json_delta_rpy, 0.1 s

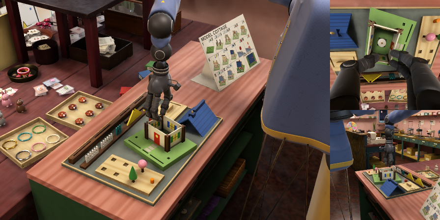R 564 29 159, 2 6 -100, 27 96 6, 25, tips 0 -25 176, 15 23 178, -15 23 178. Camera 94 1303 1107, 27 -78 -57, -94 -33 0

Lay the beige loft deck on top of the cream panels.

{"arm": {"position": {"x": 2.7, "y": -17.7, "z": -0.3}, "rotation": {"roll": -0.4, "pitch": 0.0, "yaw": 7.4}}}
